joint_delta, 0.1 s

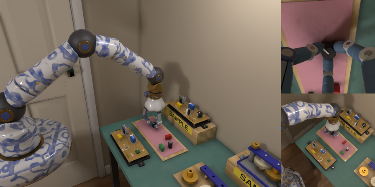R joints -14 50 -1 78 1 52 27, 605 123 27, -1 0 -100, 97 -26 0, 19, tips 0 -17 146, 16 9 146, -16 9 147. Torso joints 521. Base. Camera 412 -693 658, 14 86 -49, 99 -17 -2

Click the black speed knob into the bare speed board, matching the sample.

R501499501501499500497484t500519490i479488485m523487484 B500500500
